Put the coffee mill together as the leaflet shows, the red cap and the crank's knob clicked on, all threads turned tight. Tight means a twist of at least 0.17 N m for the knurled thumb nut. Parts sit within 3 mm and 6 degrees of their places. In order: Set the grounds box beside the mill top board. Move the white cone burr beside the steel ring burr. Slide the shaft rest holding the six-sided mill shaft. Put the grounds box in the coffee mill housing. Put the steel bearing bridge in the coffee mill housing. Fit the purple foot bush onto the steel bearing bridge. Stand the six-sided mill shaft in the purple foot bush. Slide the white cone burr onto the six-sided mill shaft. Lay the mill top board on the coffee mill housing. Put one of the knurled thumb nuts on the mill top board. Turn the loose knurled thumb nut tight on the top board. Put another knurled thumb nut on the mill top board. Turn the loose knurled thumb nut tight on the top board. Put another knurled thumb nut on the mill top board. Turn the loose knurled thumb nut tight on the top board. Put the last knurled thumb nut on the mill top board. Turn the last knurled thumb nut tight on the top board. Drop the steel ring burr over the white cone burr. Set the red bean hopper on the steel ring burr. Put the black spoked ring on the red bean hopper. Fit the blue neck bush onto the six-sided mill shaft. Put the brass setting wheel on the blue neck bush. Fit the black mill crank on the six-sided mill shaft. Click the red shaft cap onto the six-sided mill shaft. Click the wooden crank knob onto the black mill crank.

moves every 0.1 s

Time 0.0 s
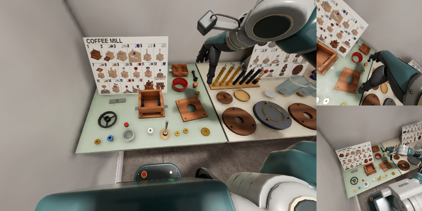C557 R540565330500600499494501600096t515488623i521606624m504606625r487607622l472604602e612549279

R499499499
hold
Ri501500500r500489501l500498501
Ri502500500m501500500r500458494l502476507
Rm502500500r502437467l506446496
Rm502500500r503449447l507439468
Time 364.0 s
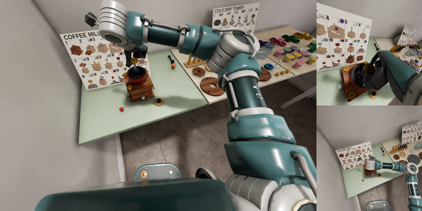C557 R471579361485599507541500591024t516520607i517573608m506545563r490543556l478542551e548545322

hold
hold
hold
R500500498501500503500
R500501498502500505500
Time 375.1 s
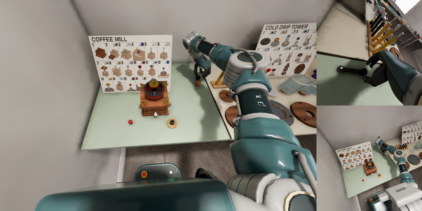C557 R568620388500600500593500464035t515522624i524572625m506571625r490540566l478539560e565557318

hold
R499499498
R499500498
R499505498e495502503
R499510498e494504503
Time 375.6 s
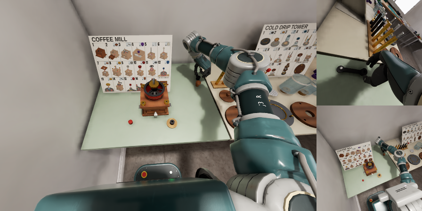C557 R568621388500600500593500464035t515522624i524572625m506571625r490540566l478539560e565557318

R499513499
R499513498
R500509498
R500504499
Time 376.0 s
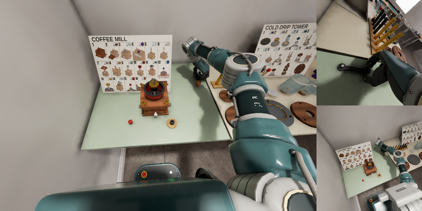C557 R568626388500600500594500465035t515522624i524572625m506571625r490540566l478539560e564560318

hold
hold
R499499498
hold
Rt500503500i500498500m500497500
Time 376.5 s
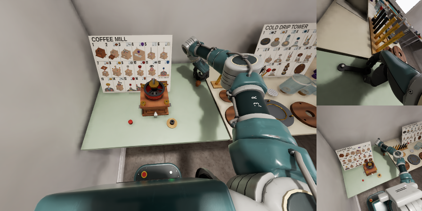C557 R568627388500600500593500465035t515522624i524572625m506571625r490540566l478539560e564560318

Rt500505500i500496500m500495500
Rt500505500m500495500
Rt500505500i500496500m500495500
Rt500504500i500496500m500495500
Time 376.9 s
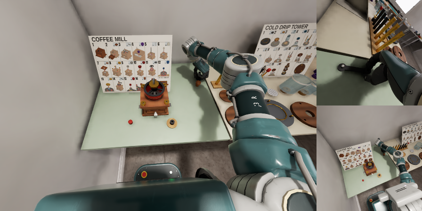C557 R568627388500600500593500465023t515528624i524567625m506565626r490540566l478539560e564560318

Rt500504500i500496500m500495500
Rt500501500i500496500m500494500
Ri500501500m500499499
Rt501510497i500497499m500496497r500500499l501500499
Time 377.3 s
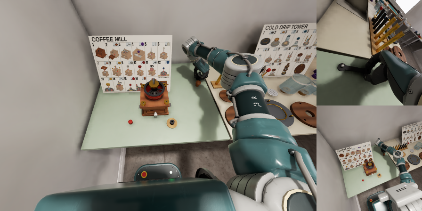C557 R568627388500600500593500464021t515528625i524565625m506562626r490540566l478539560e564560318

Rt502519494i499493498m500493496r500500497l501500497
Rt502524492i499490497m500489495
Rt502522493i498490497r500500497l501500497
Ri498489497r500500497l500500498
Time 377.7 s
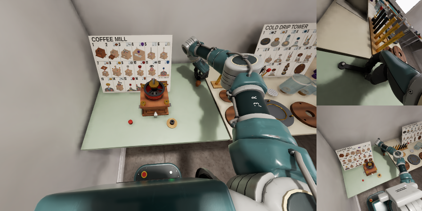C557 R568627388500600500593500465017t516531624i524565625m506563625r490540563l479539557e564560318

Rt501520493r500500497l500500498
Rr500500497l500500498
R499497498500499500500t501517494i499491497m499490496r500500497l500501498
R496489496500494500500t500514496i499493498m500492497l500501498
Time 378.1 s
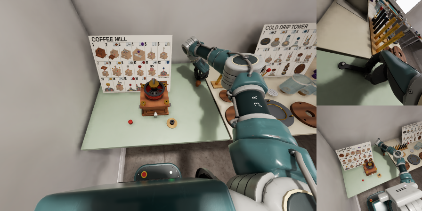C557 R568626388500600500594500466017t515531624i524564625m506562625r490540559l479540554e564560318

R492479493500486499500r500501497l500501498
R486474488500476500500l500501498
R481475483500469500500l500501498e535477484
R479477481500466500500t501517495i499492498m499491497r499501499e532478484
